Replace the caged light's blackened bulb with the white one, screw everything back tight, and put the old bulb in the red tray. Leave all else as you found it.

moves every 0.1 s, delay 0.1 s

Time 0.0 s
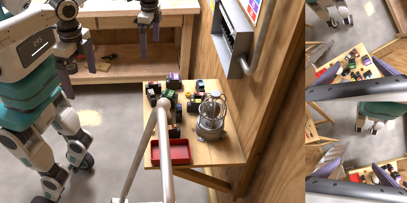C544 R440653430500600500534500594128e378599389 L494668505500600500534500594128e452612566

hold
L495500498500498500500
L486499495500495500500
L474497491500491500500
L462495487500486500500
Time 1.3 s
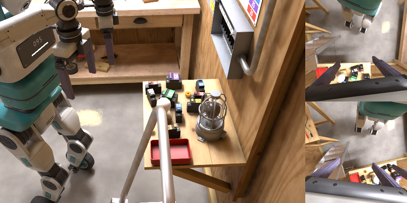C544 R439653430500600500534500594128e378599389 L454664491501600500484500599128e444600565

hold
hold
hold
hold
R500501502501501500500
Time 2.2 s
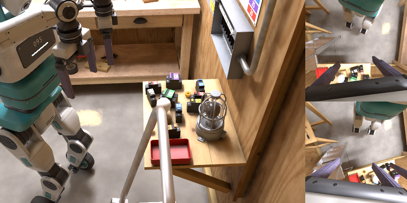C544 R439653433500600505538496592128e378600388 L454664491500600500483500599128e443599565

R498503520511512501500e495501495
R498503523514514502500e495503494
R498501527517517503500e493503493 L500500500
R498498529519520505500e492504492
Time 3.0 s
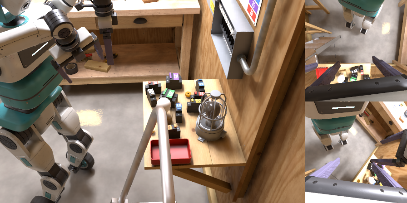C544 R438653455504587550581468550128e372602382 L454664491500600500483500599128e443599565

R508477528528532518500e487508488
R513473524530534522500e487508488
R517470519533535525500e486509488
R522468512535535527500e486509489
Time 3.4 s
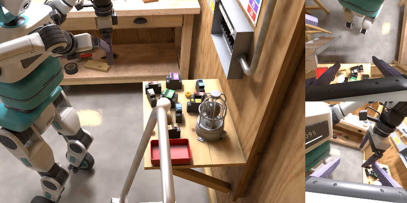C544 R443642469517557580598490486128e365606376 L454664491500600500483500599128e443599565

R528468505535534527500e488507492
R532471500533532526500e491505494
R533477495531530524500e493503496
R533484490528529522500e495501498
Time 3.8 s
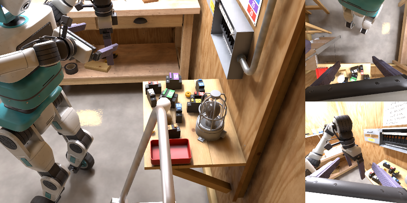C544 R455629471544526586573546449128e361607374 L454664491500600500483500599128e443599565

R533493486524529521500e497499500
R531503482520529519500e499496503
R528515480514528517500e502492506
R523530480505527516500e506486511
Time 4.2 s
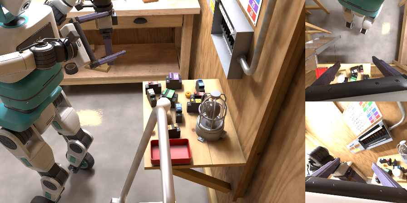C544 R467627465569517571534578448128e360606374 L454664491500600500483500599128e443599565

R515546481493525515500e511480518
R505559480479522514500e514475526
R494566474470518516500e515472532
R481566466468517519500e514473534
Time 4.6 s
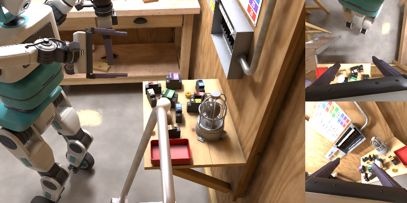C544 R474649455584543533490571431128e366595386 L454664491500600500483500599128e443599565

R471558459475520522500e512478531
R466544459492529523500e510487522
R467528466511539520500e507496510
R472516478522544513500e505503500
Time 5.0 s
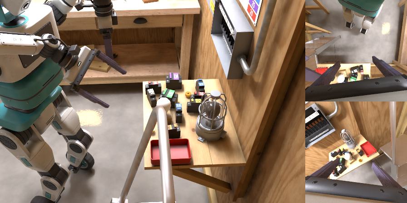C544 R461672438568573491444543429128e370589395 L454664491500600500483500599128e443599565

R478508488525544508500e504506494
R481505494525541506500e503507492
R481504496523539505500e502507491
R480503498520537505500e502508491
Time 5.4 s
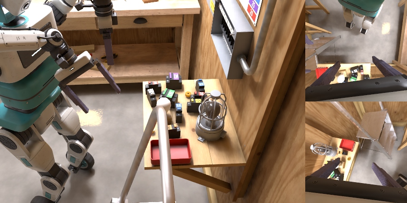C544 R451676433548586483412548495128e371592391 L454664491500600500483500599128e443599565

R479502500518535506500e502508492
R479502502516534507500e501507493
R479501503514532507500e501506494
R480500503513529507500e501507493
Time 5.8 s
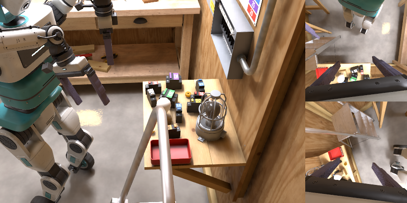C544 R443677433533593485419536547128e372595389 L454664491500600500483500599128e443599565

R481499504511527507500e501506493
R481498504509525507500e501505495 L500500500
R482497504508523507500e500505496
R484497505507521507500e500505496
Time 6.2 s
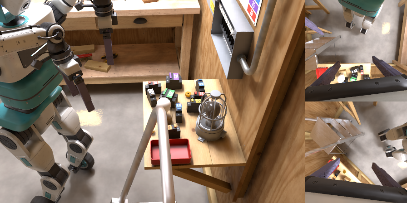C544 R434676435518598491444517581128e372597386 L454664490500600500483500599128e443599565

R486497504506518507500e501504497
R488497504504515506500e501503497
R489497504503513505500e501503497
R491497503503510504500e500503497
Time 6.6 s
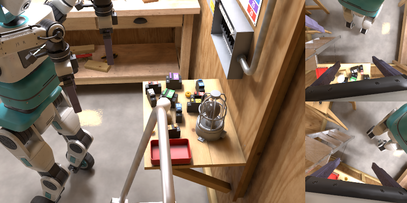C544 R427675437505600497471504596128e372600384 L454664491500600500483500599128e443599565

R493498502503508503500e500502498
R495499501501506503500e500501499
R497499501501503502500e501501500
R499499501
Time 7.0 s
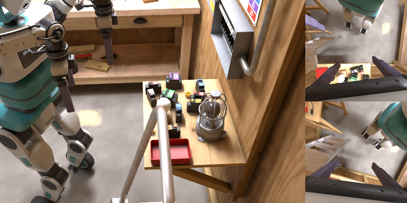C544 R424674437500600500482500598128e372600384 L454664491500600500483500599128e443599565

R500500500500501500500
hold
R500500500
hold
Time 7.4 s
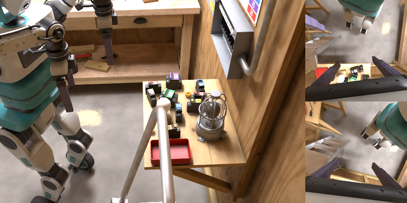C544 R424674438500600500483500599128e372600384 L454664491500600500483500599128e443599565

B501500503
B504500512
B508500523
B511500533
B514501542
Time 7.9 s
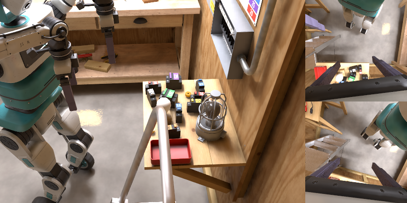C544 R429673440500600500478500598128e382600384 L456664495500600500478500598128e442599570

R501500501500499500500 L500500501500499500500 B517501551
B520501559
B522501565
B524501570
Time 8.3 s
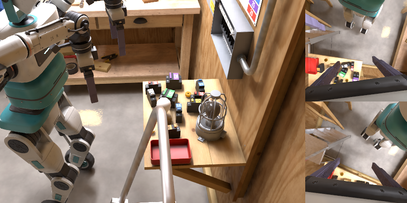C544 R443673450500600500464500593128e402600387 L462664507500600500464500593128e438599579

L500500501 B525502574
B526502577
B526502578
B526502577
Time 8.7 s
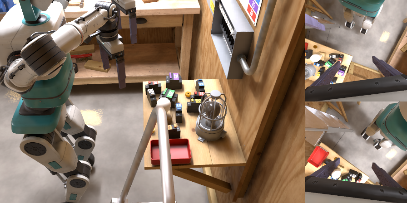C544 R464674472500600500442500581128e445600403 L468664532500600500442500581128e425599597

B526502575
B524502572
B522501567
B520501561
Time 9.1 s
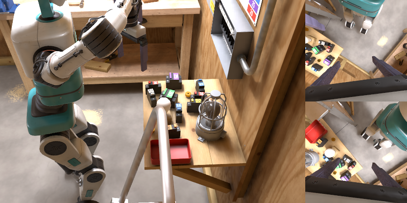C544 R477674492500600500426500568128e468600418 L469664553500600500426500568128e415599606

B518501553
B516501545
L500500499 B512500536
B509500526
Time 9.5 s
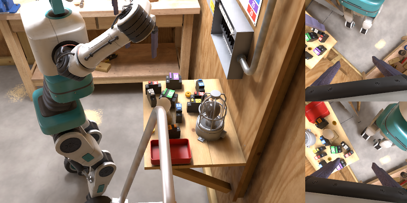C544 R485674513500600500415500553128e491600439 L466664571500600500415500553128e402599613

B505500516
R500500498
B502500495
B504500484
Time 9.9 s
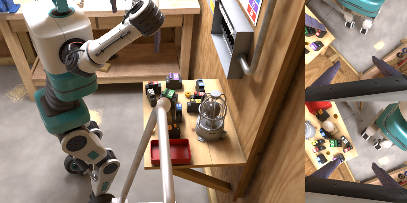C544 R486674517500600500413500550128e494600442 L464664574500600500413500550128e401599614

L502500500 B507500475
R501500500500501500500 L502500500500501500500 B510500467
L501500499 B513499458
B516499450
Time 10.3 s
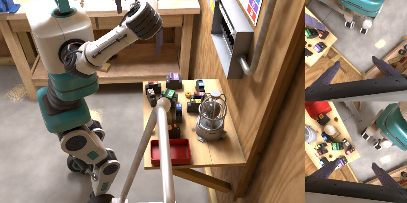C544 R489673512500600500417500556128e492600437 L472663570500600500417500556128e411599614

B518499442
B519499436
B520499431
R500500499 L500500499 B522499427
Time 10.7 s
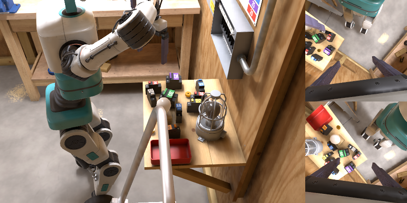C544 R496673498500600500428500570128e486600424 L490664559500600500428500570128e437599613

B523498424
B523498422
B523498421
B524498421
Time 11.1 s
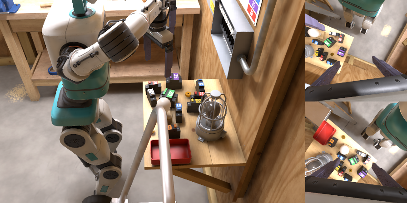C544 R502674476500600500449500586128e471600405 L512664536500600500449500586128e480599600

B523499422
B522499425
R499500500 B521499430
B520498435
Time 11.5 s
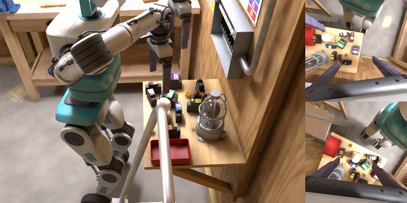C544 R503674455500600500471500596128e456600394 L526664511500600500471500596128e509599581

B517499441
B515499448
B513499456
R500500501 L500500501 B511500465
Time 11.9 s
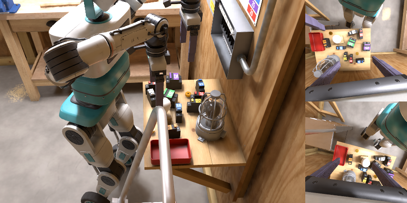C544 R499674440500600500488500599128e443600388 L532664491500600500488500599128e527599564

B508500473
B505500483
R500499501 L499499502 B502500492
hold
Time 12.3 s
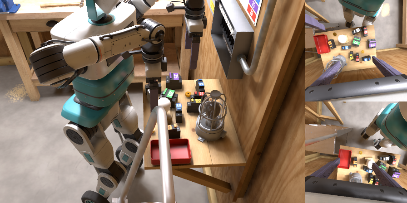C544 R497674434500600500495500600128e439600387 L534664482500600500495500600128e533599558

L500500501
hold
hold
L503501490500501500494
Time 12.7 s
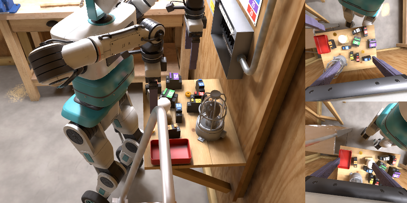C544 R497673434500600500495500600128e439600387 L534664483500600500495500600128e532599558

L508502479500503500500
L513504464500505500500
L517506453500506500500
L519507446500507500500
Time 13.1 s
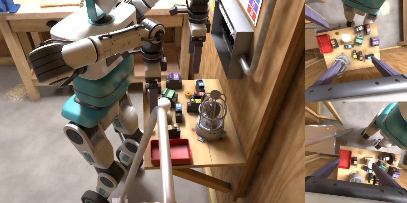C544 R497673434500600500495500600128e439600387 L538665471500600500501500600122e534602543

L521507444500508500500e495513443
L523509450499507499500
L525511459499506499500
L524512475
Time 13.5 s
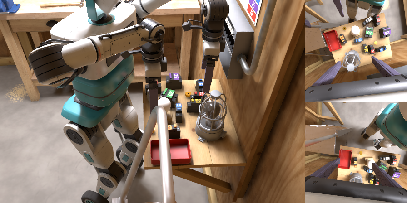C544 R497673434500600500495500600128e439600387 L548668449499600501511499599122e532609519

L520511489499501499500
L511507498
L504502500
L501500500
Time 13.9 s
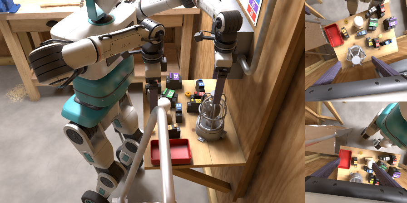C544 R497673434500600500495500600128e439600387 L554672445499600500513500599122e532613516

hold
L500501500500500500496
L500509499500497500500
L500520499500494500500
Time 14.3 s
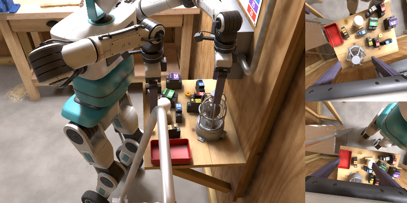C544 R497673434500600500495500600128e439600387 L554672444500600500513500599122e532613516

L500529500500497500500
L500535500500501500496
L500538500500503500500
L500536500500506500500e506512501
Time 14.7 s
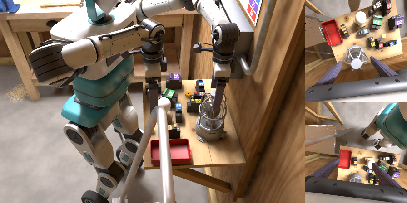C544 R497673434500600500495500600128e439600387 L554684444500600500509500600114e535617517

L500529500500515500500e505511501
L500522500500523500500e505511501
L500516500499525500500e505509501
L500512500500521500500
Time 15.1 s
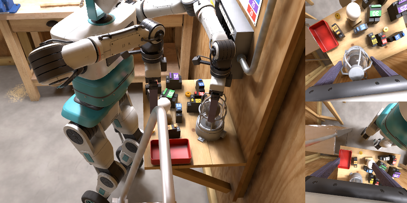C544 R497673434500600500495500600128e439600387 L554698444500600500531500595114e538623517

L500507500500513500500
L500503499500507500480
hold
hold
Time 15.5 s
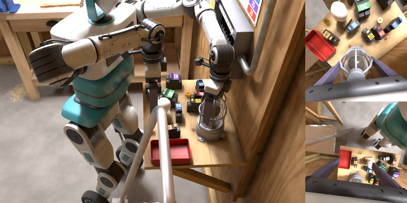C544 R497673434500600500495500600128e439600387 L554701444500600500551500586114e539625517

hold
hold
hold
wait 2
L499500500500475500500
